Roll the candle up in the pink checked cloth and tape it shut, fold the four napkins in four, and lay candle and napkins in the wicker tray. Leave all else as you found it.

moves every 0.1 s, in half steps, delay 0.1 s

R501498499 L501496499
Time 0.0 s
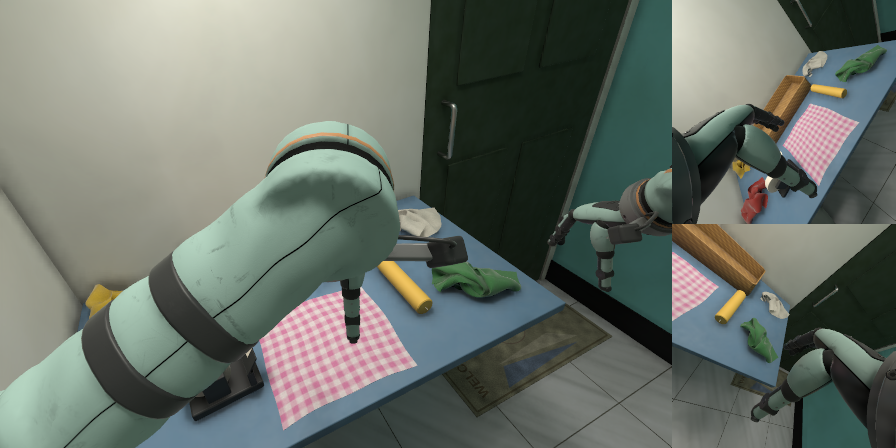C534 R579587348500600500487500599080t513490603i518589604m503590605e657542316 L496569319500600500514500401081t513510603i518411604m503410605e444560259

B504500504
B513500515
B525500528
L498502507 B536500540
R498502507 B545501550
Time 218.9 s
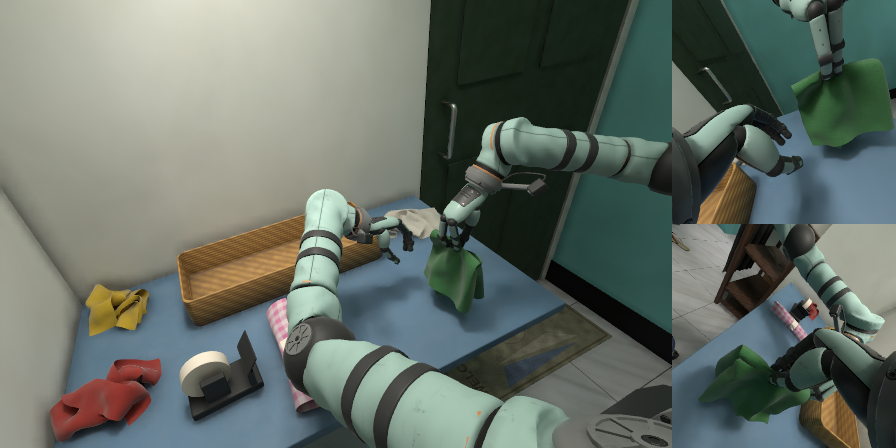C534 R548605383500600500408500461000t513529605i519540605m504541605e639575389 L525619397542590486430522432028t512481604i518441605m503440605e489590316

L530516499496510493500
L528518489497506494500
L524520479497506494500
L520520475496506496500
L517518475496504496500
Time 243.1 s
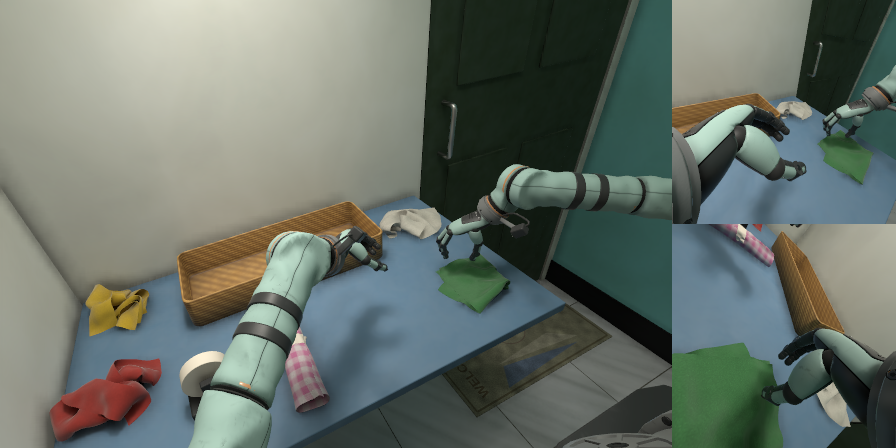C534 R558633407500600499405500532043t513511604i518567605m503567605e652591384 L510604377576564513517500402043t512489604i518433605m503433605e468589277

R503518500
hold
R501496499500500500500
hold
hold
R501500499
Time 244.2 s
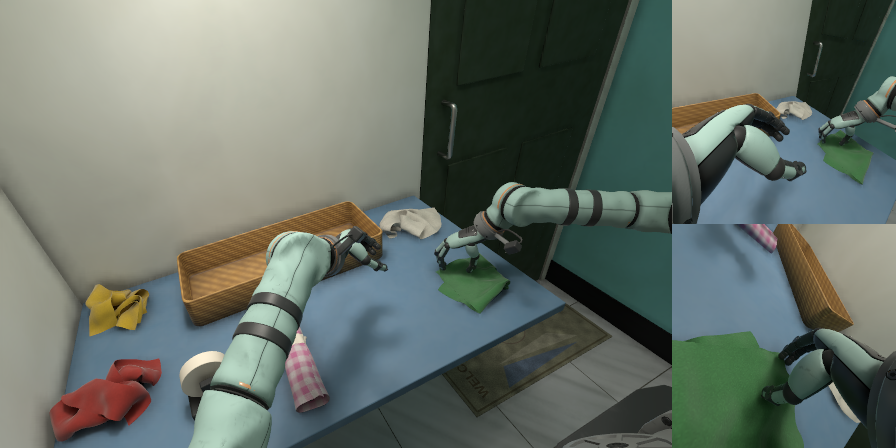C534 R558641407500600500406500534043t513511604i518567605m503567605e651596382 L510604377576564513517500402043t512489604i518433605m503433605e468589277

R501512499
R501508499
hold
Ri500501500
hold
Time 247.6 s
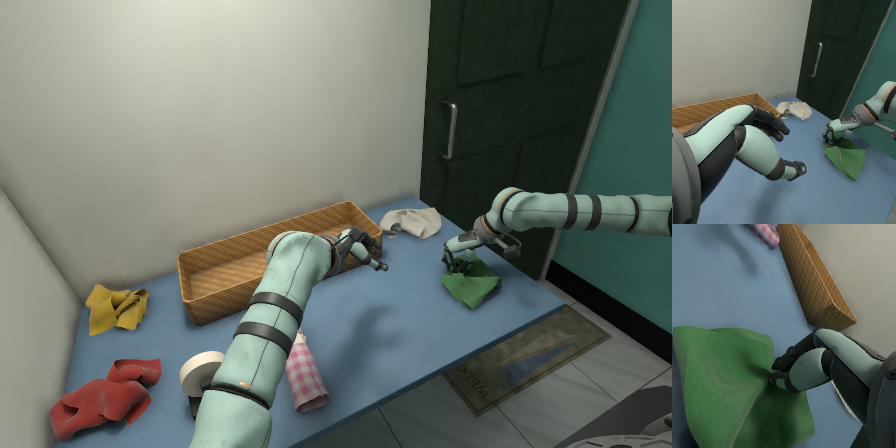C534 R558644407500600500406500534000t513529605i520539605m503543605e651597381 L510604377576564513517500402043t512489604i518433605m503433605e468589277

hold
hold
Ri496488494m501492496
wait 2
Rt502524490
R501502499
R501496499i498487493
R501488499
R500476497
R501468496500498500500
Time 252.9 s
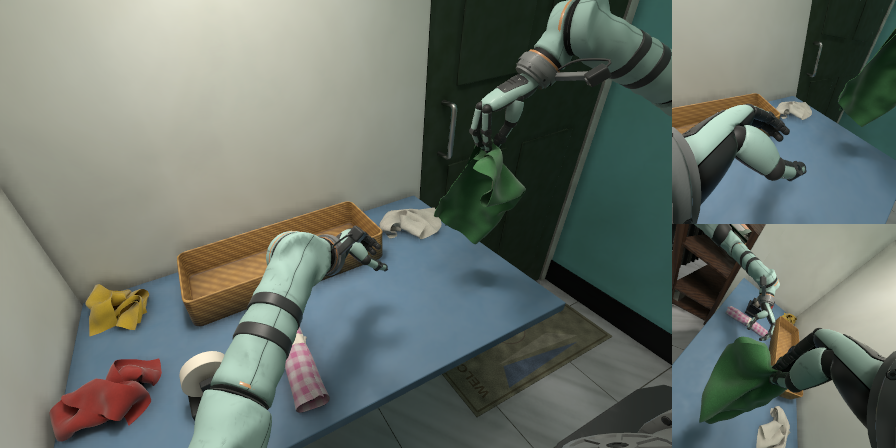C534 R560561395492600499401492492000t512530605i517541605m504542605e650553389 L510604377576564513517500402043t512489604i518433605m503433605e468589277

hold
hold
hold
hold
hold
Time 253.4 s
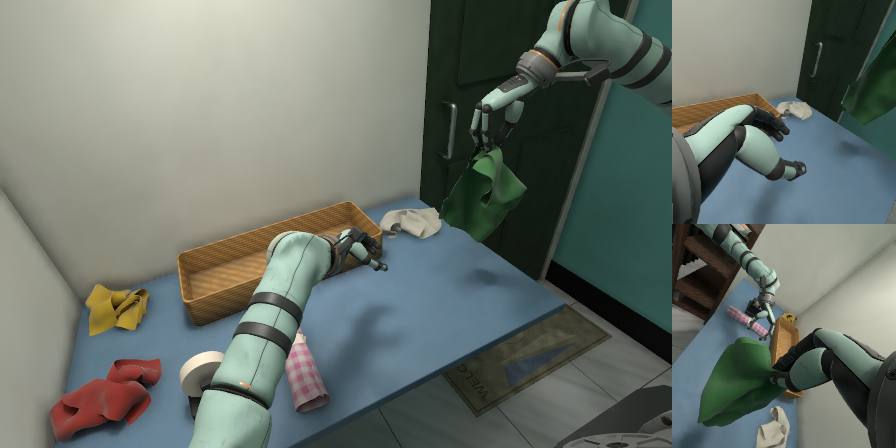C534 R560561395492600499401492492000t512530605i517541605m504542605e650554389 L510604377576564513517500402043t512489604i518433605m503433605e468589277

hold
hold
hold
hold
hold
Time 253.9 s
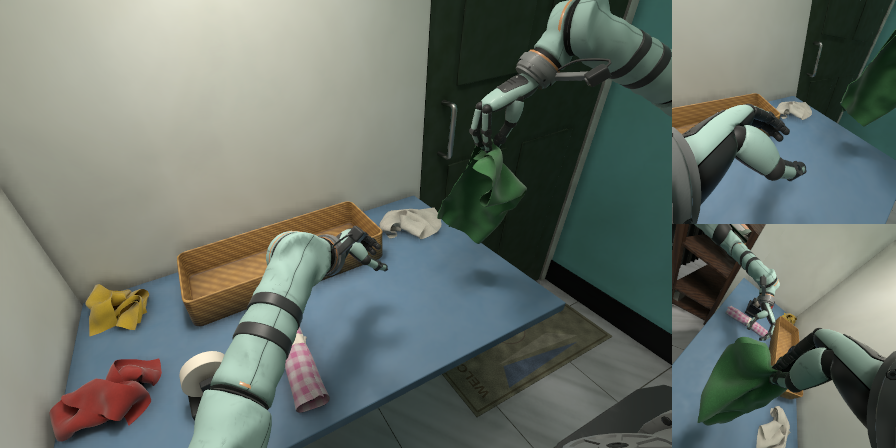C534 R560561395492600499401492492000t512530605i517541605m504542605e650554389 L510604377576564513517500402043t512489604i518433605m503433605e468589277

hold
hold
hold
hold
hold
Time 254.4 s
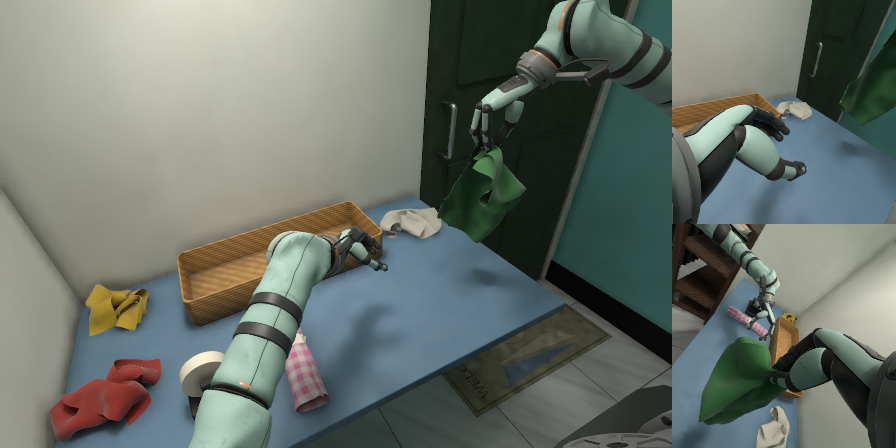C534 R560561395492600499401492492000t512530605i517541605m504542605e650554389 L510604377576564513517500402043t512489604i518433605m503433605e468589277

hold
hold
hold
hold
hold
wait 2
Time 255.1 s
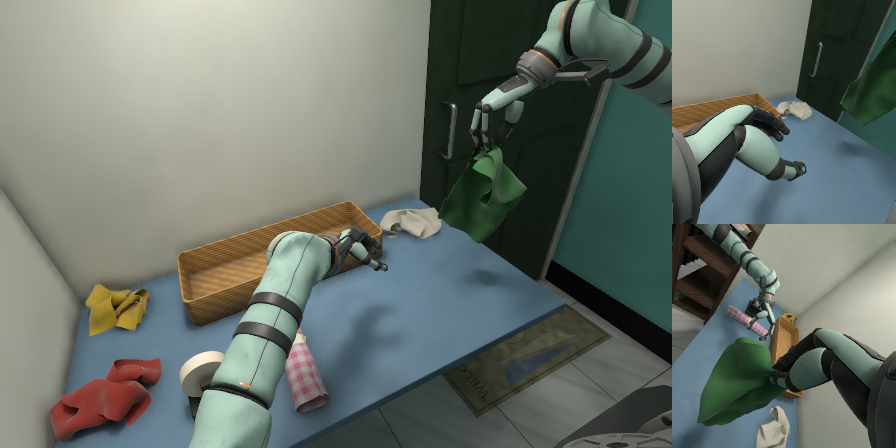C534 R560561395492600499401492492000t512530605i517541605m504542605e650554389 L510604377576564513517500402043t512489604i518433605m503433605e468589277

hold
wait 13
L504492499503504503500t500499500i500502500m500502500
L504486499506508506500t501495500m500501500
L506482497508512509500t500499500m500502500
L507478499510514510500m500501500
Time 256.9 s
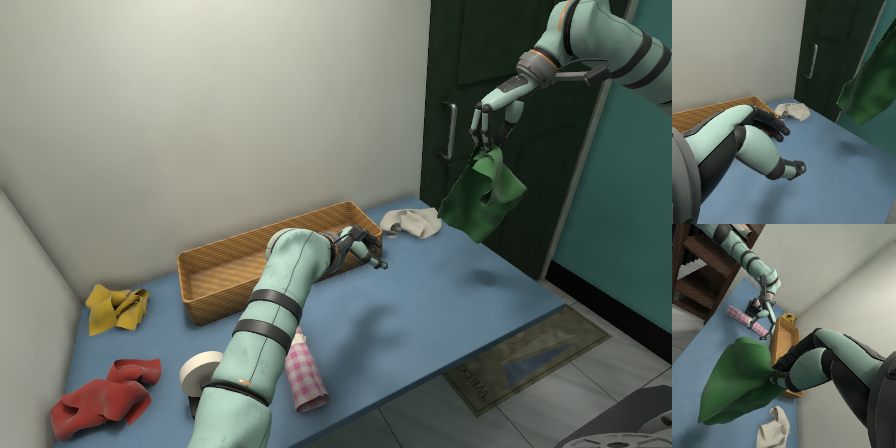C534 R560561395492600499401492492000t512530605i517541605m504542605e650554389 L510603377574566512513503401040t513486604i518434605m503434605e468589277

L510474499510516510500t500501500
L510474499511518511500
L509474497514518512500
L509474497514516512500
L511474497514516512500
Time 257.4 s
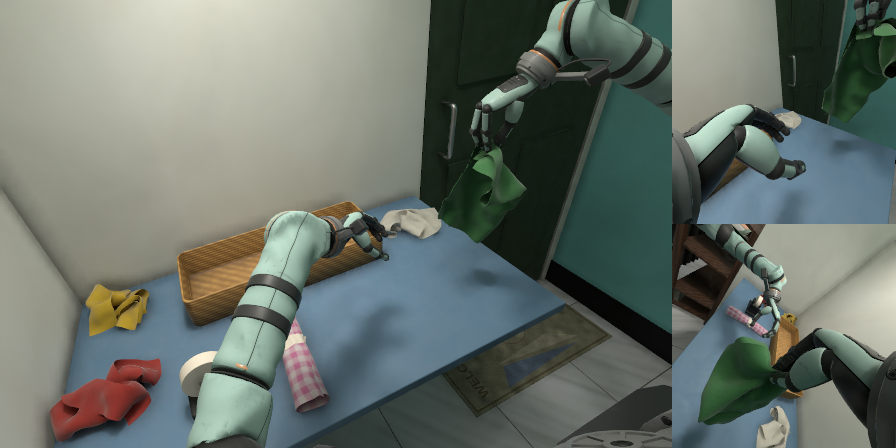C534 R560562395492600499401492492000t512530605i517541605m504542605e650554389 L512597377568573508496515401040t513487604i518435605m503434605e468588280

L511474497515518510500
L511474497515518510500
L511474497517516509500
L511476497517516509500
L511474497517516509500
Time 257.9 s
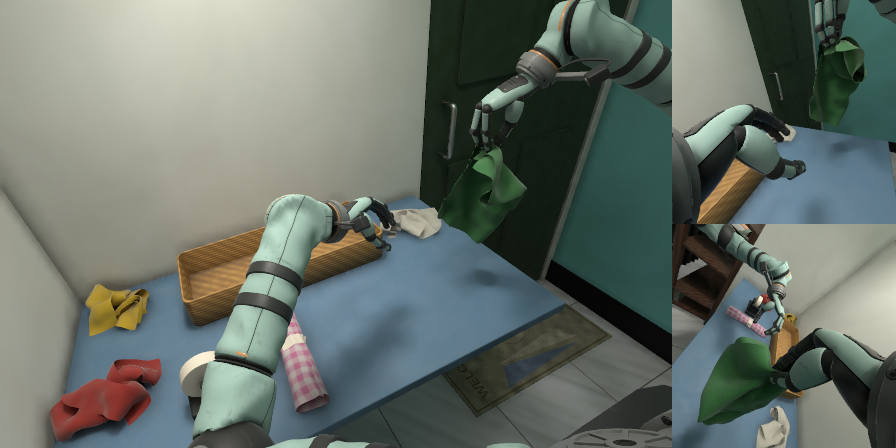C534 R560562395492600499401492492000t512530605i517541605m504542605e650553389 L515591377562578509478528406040t513487604i518435605m503434605e469588283

L511474497518516507500
L513474496518516505500
L511474497518516505500
L511476497520516506500
L513476496520516506500
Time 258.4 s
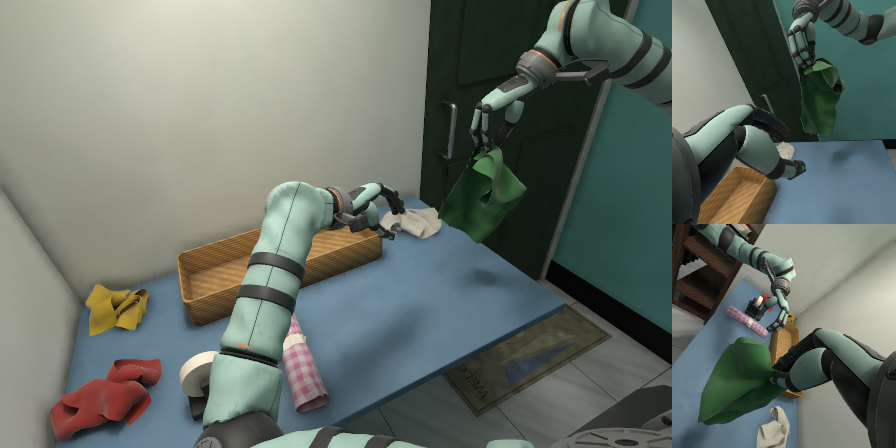C534 R560561395492600499401492492000t512530605i517541605m504542605e650553389 L517584377559580514462542417040t513487604i518435605m503434605e470589286

L513476496520514503500
L513474496521514502500
L513476496521514502500
L514476497520514500500
L514476497521514499500
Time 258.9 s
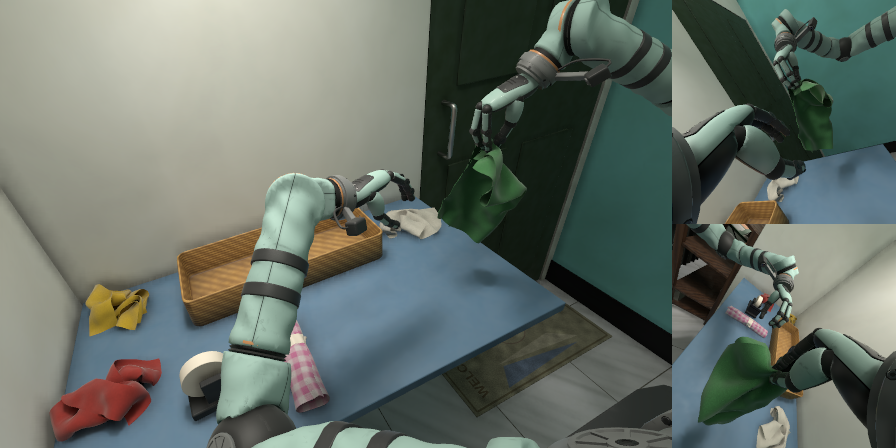C534 R560561395492600499401492492000t512530605i517541605m504542605e650553389 L520578376559578521450556433040t513487604i518435605m503434605e472592289

L514476497521514499500
L513478496521514496500
L516476496523514495500
L516476496520512495500
L514476497520512495500
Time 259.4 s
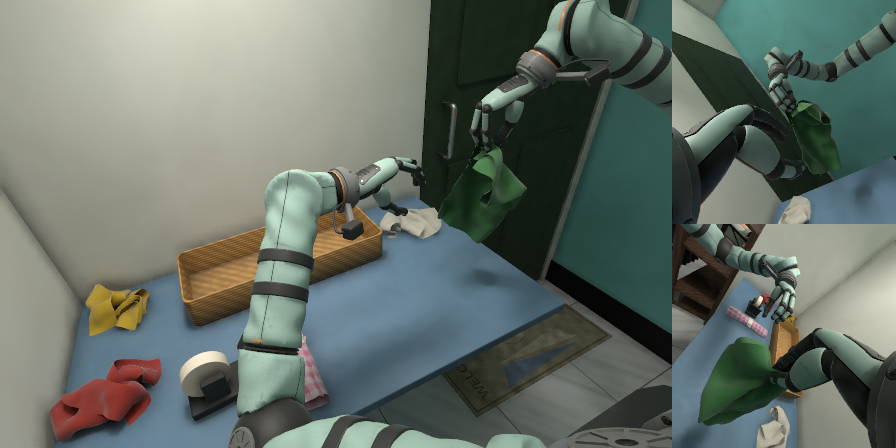C534 R560562395492600499401492492000t512530605i517541605m504542605e650553389 L524572376564571529444569453040t513487604i518435605m503434605e476596293

L514478497520512492500
L514480497519510490500
L514480497519510490500
L511482497514508492500
L509488497510504493500
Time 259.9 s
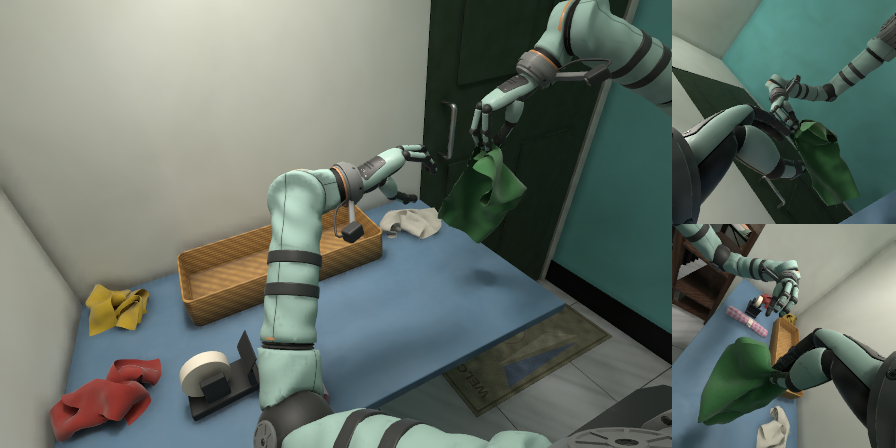C534 R560562395492600499401492492000t512530605i517541605m504542605e650553389 L528566376572560534447580473040t513487604i518435605m503434605e481600298

L506492497504502496500
hold
hold
hold
L507496499503500494500t500495500i500505500m500505500
L513496499504500490500i500503500m500502500
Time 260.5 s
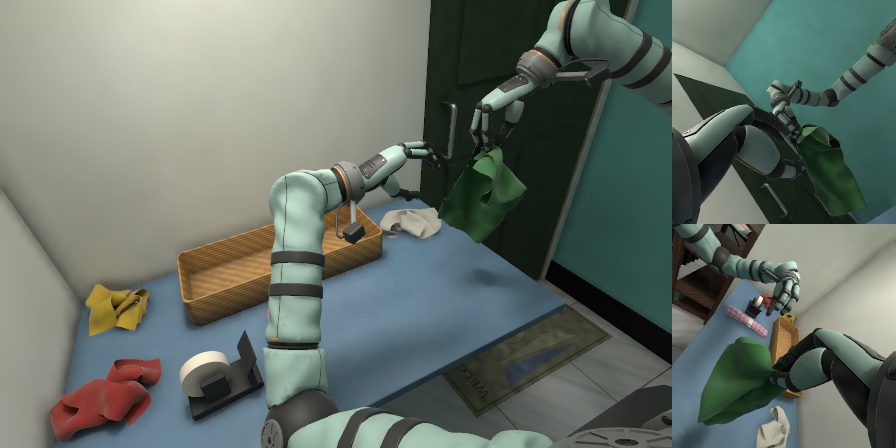C534 R560561395492600499401492492000t512530605i517541605m504542605e650553389 L528565376574557535448582476040t513487604i518435605m503434605e482602299

L517496500506500486500t500498500i500501500m500502500
L523496500510500482500t500498500i500501500m500501500
L525496500510500482500t501491498i499507499m500504499
L527496502509500480500t500499500i500501500m500501500
L525496503507500482500t500492498i500505499m500503499
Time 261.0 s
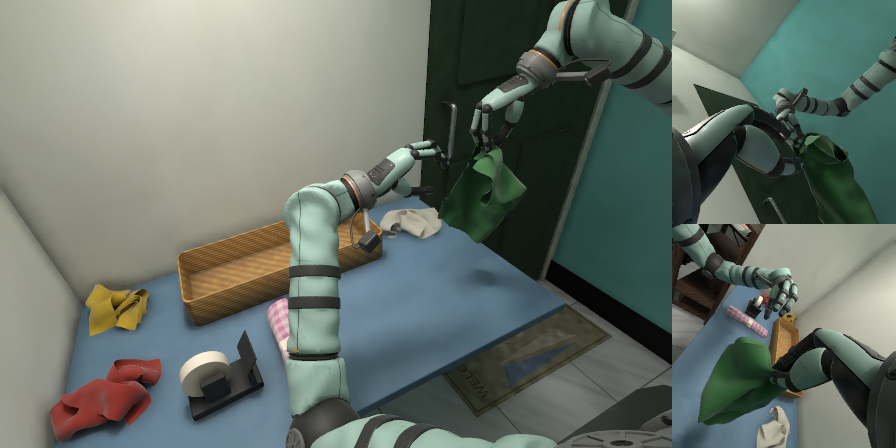C534 R560562395492600499401492492000t512530605i517541605m504542605e650553389 L534565377581544538460590482030t513482604i518439605m503438605e489609300

L525498503507500485500t499503501i500498501m500500501
L525498503506500486500
L527496505507500487500
L527498505506500489500
L525500506503500492500
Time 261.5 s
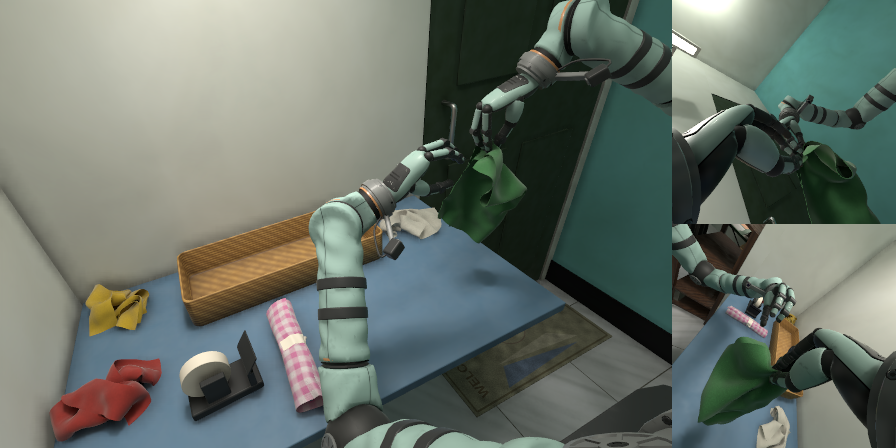C534 R560561395492600499401492492000t512530605i517541605m504542605e650553389 L541564379587528541474596488029t512481604i518440606m503440606e499616302

L525500506504500493500
L525498506504500493500
L527498508
L525498509
L522498509
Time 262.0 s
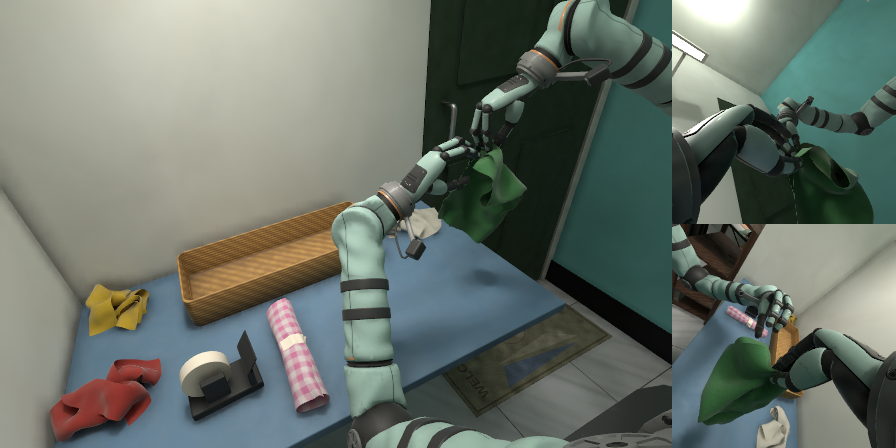C534 R560562395492600499401492492000t512530605i517541605m504542605e650553389 L548564381589521541481598491029t512481604i518439606m503439606e506619304

L521498507
L518496505
L513496502
hold
hold
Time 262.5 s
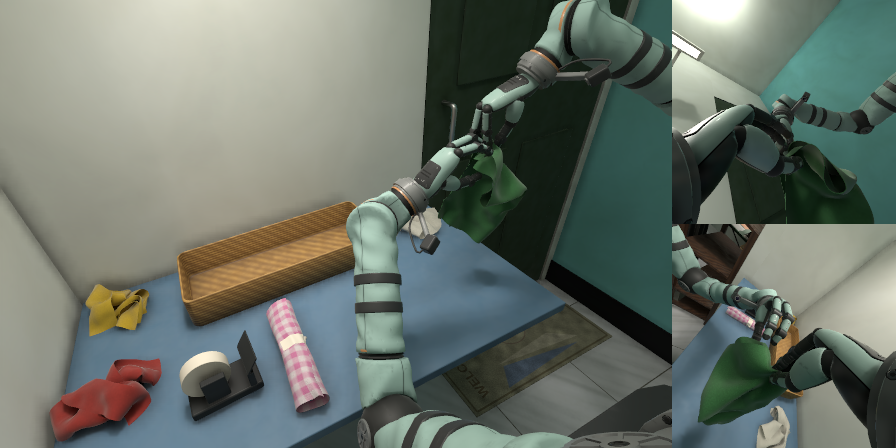C534 R560562395492600499401492492000t512530605i517541605m504542605e650553389 L553564384589521541481598491029t512481604i518439606m503439606e509619306

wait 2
Lt501497500i500504500m500504500
Lt501495500i500506500m500506500
Lt500495500i500506500m500506500
Lt500495500i500506500m500506500
Lt500496500i500506500m500506500
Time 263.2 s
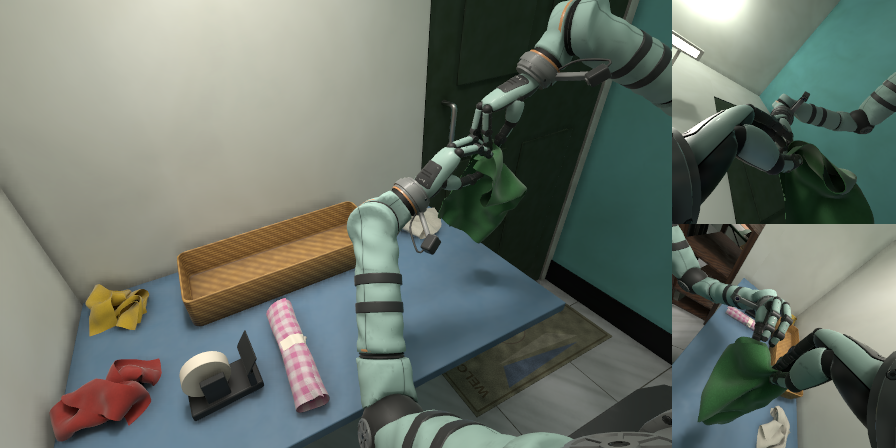C534 R560562395492600499401492492000t512530605i517541605m504542605e650554389 L553564384589521541481598491020t513477604i518444606m503444606e509619306

Lt500496500i500506500m500506500
Lt500496500i500507499m500506499
Lt500496500i500507499m500506499
Lt500495500i500506500m500506500
Lt500495500i500505500m500505500
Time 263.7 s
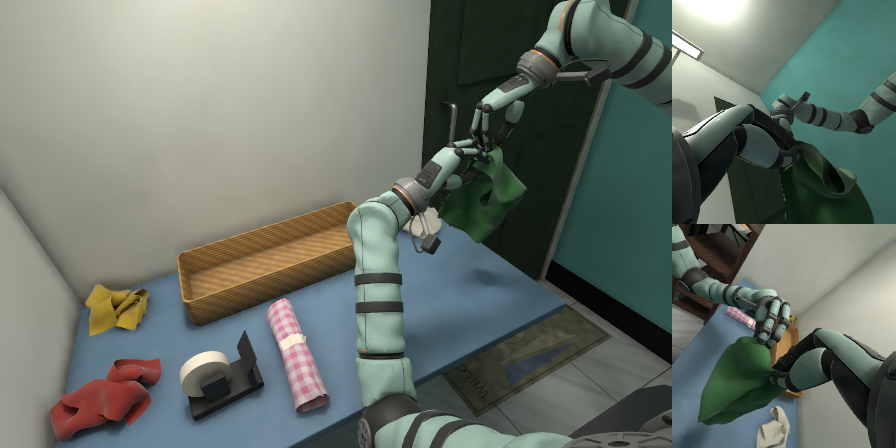C534 R560562395492600499401492492000t512530605i517541605m504542605e650554389 L553564384589521541481598491006t513472605i518454605m503453605e509619306

Lt500495500i500505499m500505500
Lt500495500i500506498m500506500
Lt500494500
Lt500493499
Lt500492498i499504499m500503499
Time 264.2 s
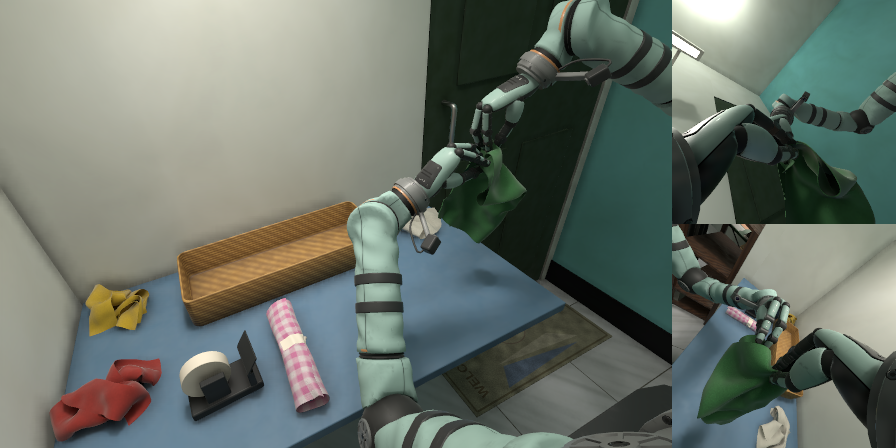C534 R560562395492600499401492492000t512530605i517541605m504542605e650554389 L553564384589521541481598491000t513468606i518457606m503461606e509619306

Lt501484494i498509496m501505497
Lt502477490i498514493m501508495
Lt503475489i498516493
Lt503477490m500508495
hold
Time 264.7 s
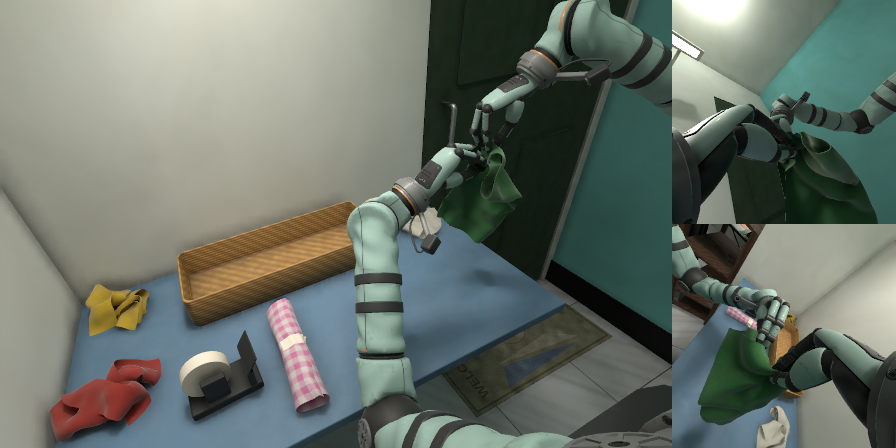C534 R560562395492600499401492492000t512530605i517541605m504542605e650554389 L553564383589521541481598491000t512466605i518459605m506461606e509619306

L501498499
L501500501500500500500
L500500500
hold
Lt503477490
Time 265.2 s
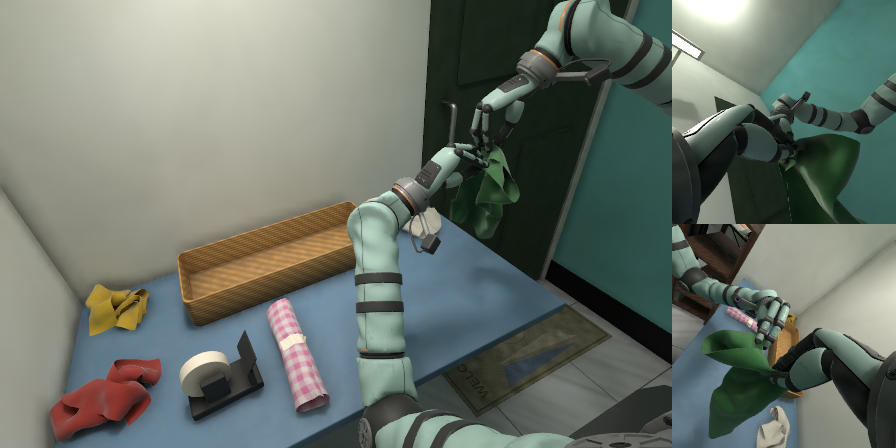C534 R560562395492600499401492492000t512530605i517541605m504542605e650554389 L553565384589521541481598491000t512466605i519461605m505462605e509619306

hold
hold
hold
R501496499t503519493i500490496m499496498
Rt501503498i501505501m499509501 L500496497
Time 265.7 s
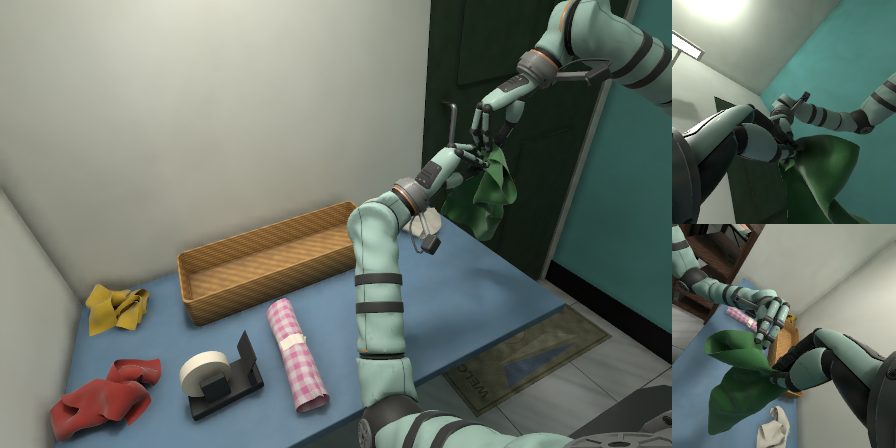C534 R560561395492600499401492492000t512530605i517541605m504542605e650553389 L553564384589521541481598491000t512466605i519461605m505462605e509619306

R504494499t501486500i501518502m499518501
R506492500t500481500i500525500m500521500 L499496496
R506490500t500479500i500523499 L497496497500500503500
R506490500t500489500i500513499m500511500 L497494497
R506492500m500506500 L499494496499500501500
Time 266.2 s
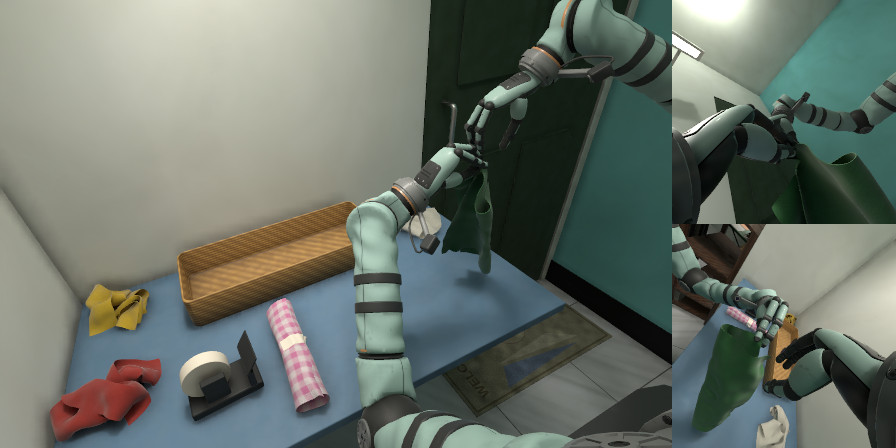C534 R561560395492600499401492492035t513515605i518563606m503562605e651553389 L553564383588522541480598491000t512466605i519461605m505462605e508619306

R507492499i500501500 L499496496
R507490499
R506490500 L499496496500500503500
R506492500
R504492499 L497496497
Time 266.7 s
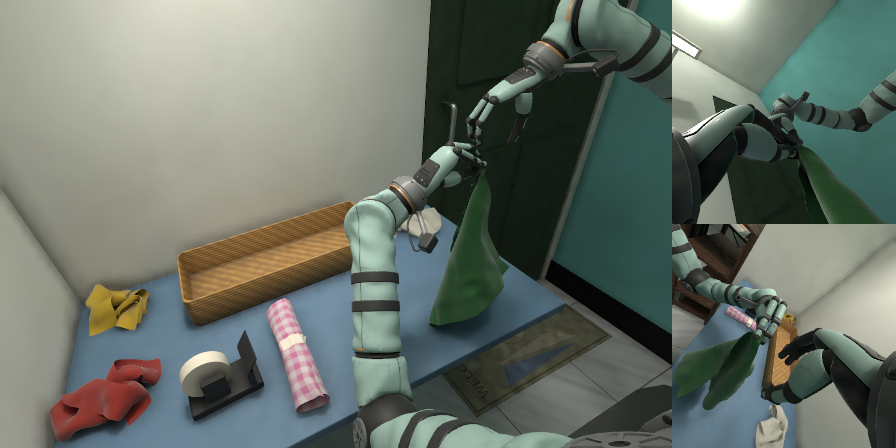C534 R563559396492600499401492492044t513511605i518568606m503568605e652552389 L552564383588523541479597490000t512466605i519461605m505462605e507618306

R504494499
R504494499 L500496497
L500496497
R500496497
hold
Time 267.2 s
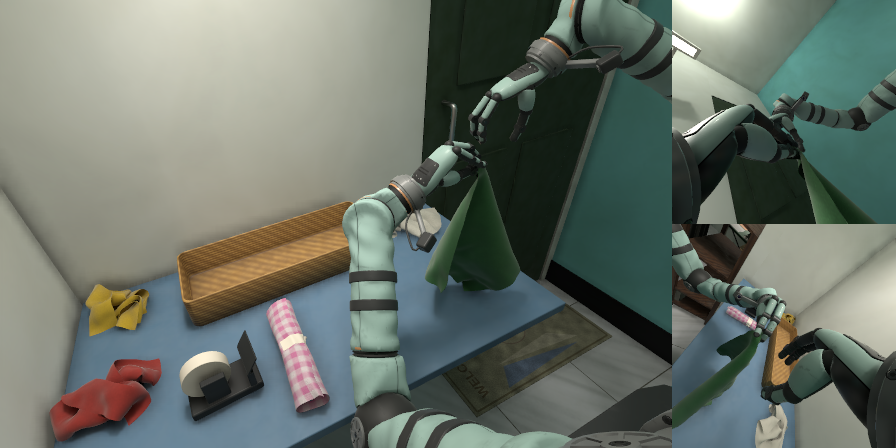C534 R564558396492600499401492492044t513511605i518568606m503568605e653551389 L552564383588524541478597490000t512466605i519461605m505462605e507618306

hold
hold
hold
hold
hold
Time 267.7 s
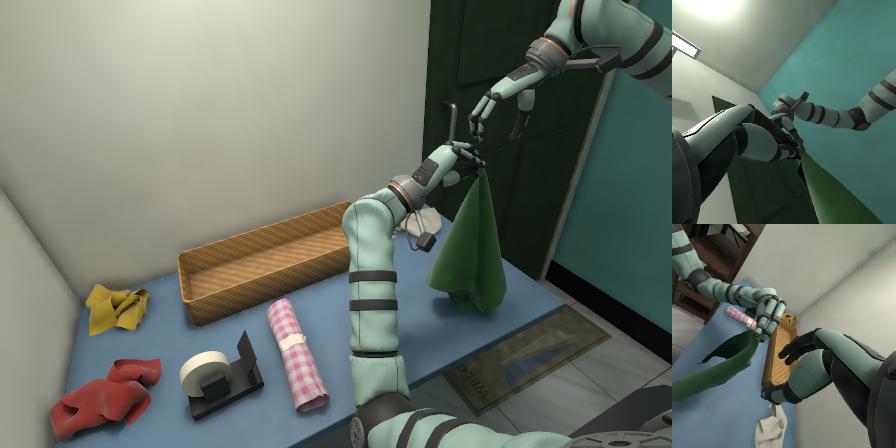C534 R564558396492600499401492492044t513511605i518568606m503568605e652551389 L552564383588524541478597490000t512466605i519461605m505462605e507618306

hold
hold
hold
hold
hold
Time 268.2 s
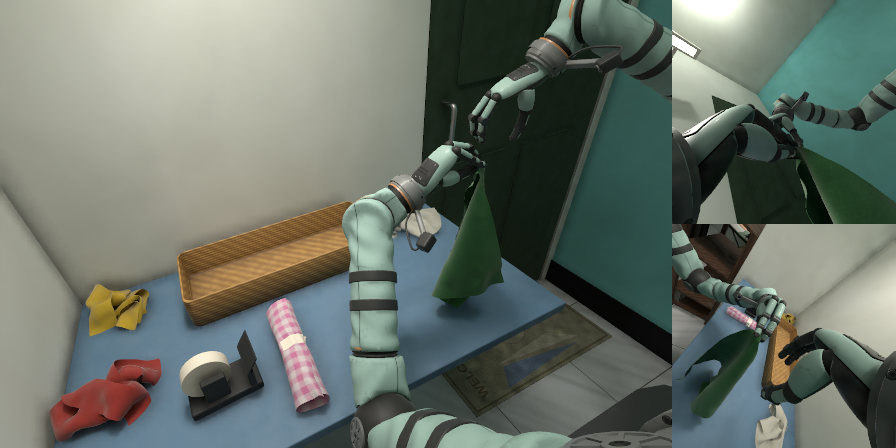C534 R564558396492600499401492492044t513511605i518568606m503568605e652551389 L552564383588524541478597490000t512466605i519461605m505462605e507618306

R506498500497500500500 L497494497497498506500
R511498506494502500500 L493490496496498510500
R518498510492506500500 L492484494494496514500
R522498512490508498500 L489482494491494517500
R524500513490508498500 L487482493491494520500
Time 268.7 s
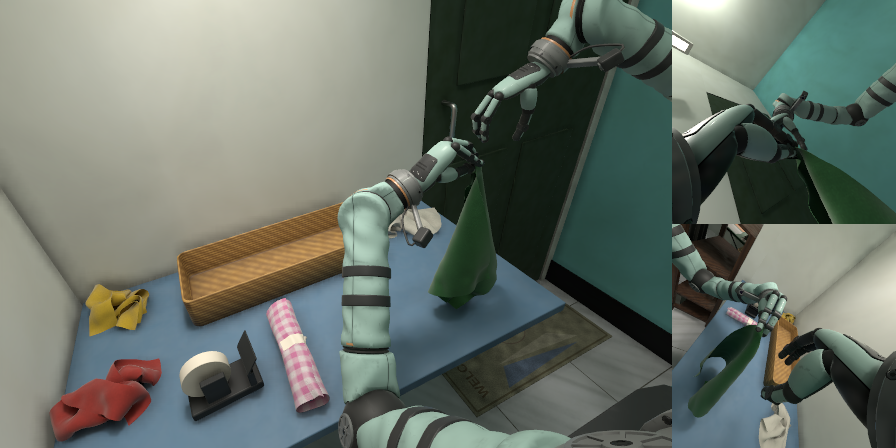C534 R566558398492600495401491494044t513511605i518568606m503568605e654552389 L550562383585531542472595486000t512466605i519461605m505462605e502615306

R525504515487510498500 L486482494490494521500
R524504513486512500500 L487482496488494520500
R522504512486512500500 L490482496488492520500
R522506512487512498500 L490482496490492521500
R522508509486512500500 L490484496490492521500
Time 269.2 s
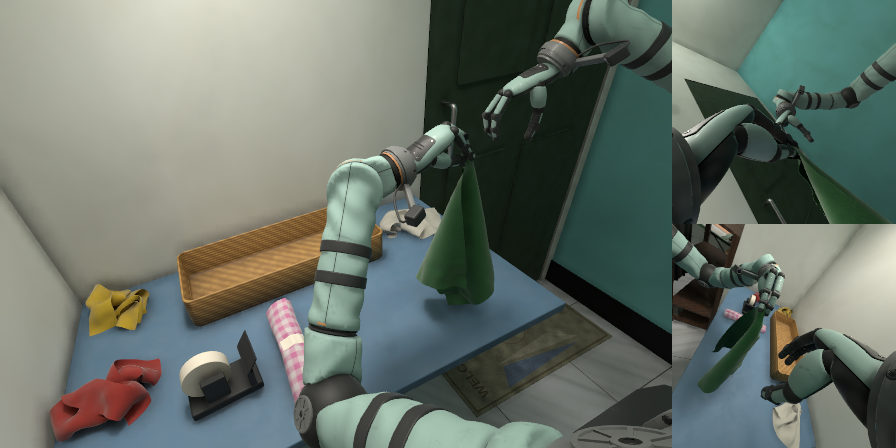C534 R573559402491598484400492505044t513511605i518568606m503568605e660553388 L546559382575551542456586474000t512465605i519460605m505462605e489604306

R522512509484512501500 L492486497488492520500
R524516510486514500500 L492486497487490518500
R524520510486514500500 L490486498488490520500
R522524509484516501500 L493486498488490520500
R521528507483518503500 L493486498487488518500
